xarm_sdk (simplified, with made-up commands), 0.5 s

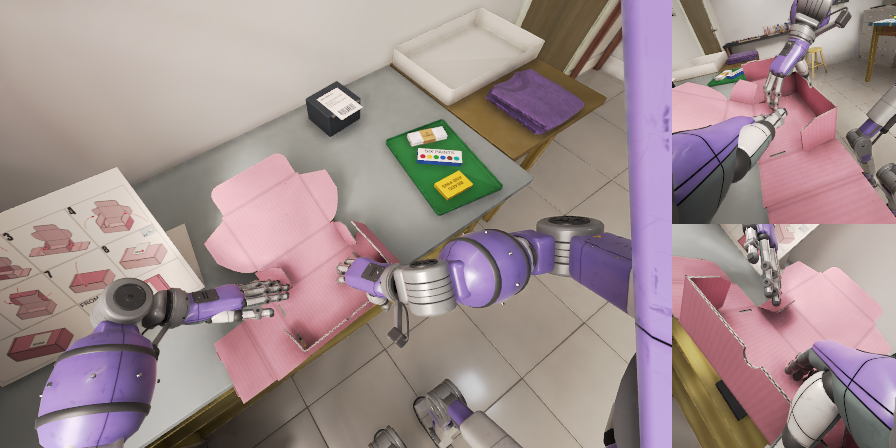R 387 -25 818, 0 -4 -100, 93 36 -2, 96, tips 16 -7 123, 21 106 124, 4 106 125, -12 106 121. L 454 212 839, -37 -3 -93, -8 100 0, 30, tips 56 -104 74, 27 -144 97, 5 -154 101, -17 -145 98. Base. Camera 243 101 1453, 44 -24 -87, -56 -83 -6
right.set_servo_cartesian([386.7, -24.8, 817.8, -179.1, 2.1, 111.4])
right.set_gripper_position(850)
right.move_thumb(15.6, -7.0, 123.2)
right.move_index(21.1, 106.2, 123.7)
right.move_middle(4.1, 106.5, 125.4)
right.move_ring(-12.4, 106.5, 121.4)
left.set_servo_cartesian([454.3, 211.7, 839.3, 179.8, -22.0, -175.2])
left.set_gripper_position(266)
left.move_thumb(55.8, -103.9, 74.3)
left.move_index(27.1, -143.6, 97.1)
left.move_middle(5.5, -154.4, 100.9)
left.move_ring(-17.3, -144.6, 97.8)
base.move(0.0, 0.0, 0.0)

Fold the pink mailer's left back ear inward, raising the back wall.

right.set_servo_cartesian([381.4, -28.5, 803.2, -174.9, 2.1, 111.5])
right.set_gripper_position(749)
right.move_thumb(16.0, -7.1, 123.1)
right.move_index(21.1, 106.2, 123.6)
right.move_middle(5.0, 88.4, 128.3)
right.move_ring(-12.4, 106.5, 121.3)
left.set_servo_cartesian([462.6, 189.1, 830.1, 179.9, -18.0, -173.4])
left.set_gripper_position(262)
left.move_thumb(55.8, -104.2, 74.4)
left.move_index(27.1, -143.6, 96.1)
left.move_middle(4.5, -153.4, 101.9)
left.move_ring(-18.3, -144.6, 97.0)
base.move(0.1, 0.1, 0.0)
